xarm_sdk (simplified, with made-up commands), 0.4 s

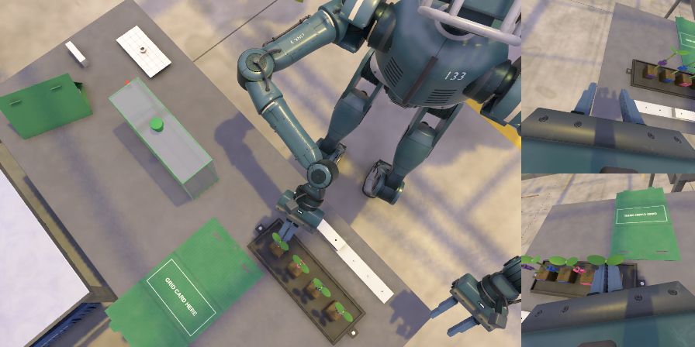R 631 -87 139, 79 -3 -61, -3 -100 1, 4. L 594 329 167, 68 -20 -70, -28 -96 1, 42. Base. Camera 778 -52 1160, -25 -16 -95, -53 85 0
right.set_servo_cartesian([630.7, -86.9, 139.2, 178.8, -52.2, -0.5])
right.set_gripper_position(27)
left.set_servo_cartesian([593.9, 328.6, 166.8, 179.3, -45.4, -15.7])
left.set_gripper_position(323)
base.move(0.0, 0.0, 0.0)

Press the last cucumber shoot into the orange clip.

right.set_servo_cartesian([630.5, -87.0, 129.2, 178.8, -52.1, -0.5])
right.set_gripper_position(48)
left.set_servo_cartesian([594.2, 328.7, 167.1, 179.3, -45.4, -15.7])
base.move(0.0, 0.1, 0.0)
